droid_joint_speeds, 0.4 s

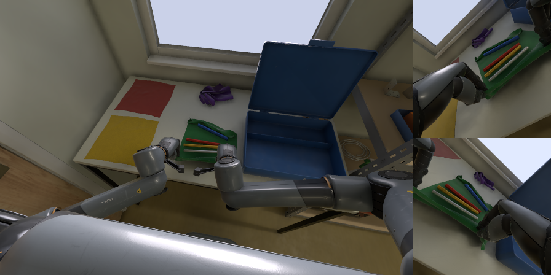R joints 46 38 -95 114 -2 -80 106, 437 8 848, 11 1 -99, 99 3 11, 0, tips 15 41 123, 24 48 124, 6 50 126, -13 47 121. L joints -9 49 -42 125 -9 -58 63, 429 194 845, 7 0 -100, -100 0 -7, 0, tips 13 -46 121, 24 -50 125, 6 -53 128, -13 -47 121. Torso joints 733. Base. Head 10 56. Camera 120 12 1476, 55 10 -83, 17 -99 0

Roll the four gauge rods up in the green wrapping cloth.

[-0.09, -0.04, -0.11, -0.02, -0.25, -0.07, 0.10, 1.00, 0.000, 0.000, 0.000, 0.000, 0.000, 0.000, 0.000, 0.000, 0.000, 0.000, 0.000, 0.000, -0.13, -0.02, -0.02, -0.03, -0.15, 0.10, 0.06, 1.00, 0.000, 0.000, 0.000, 0.000, 0.000, 0.000, 0.000, 0.000, 0.000, 0.000, 0.000, 0.000, 0.000, 0.000, 0.000, 0.000, 0.00, 0.00]
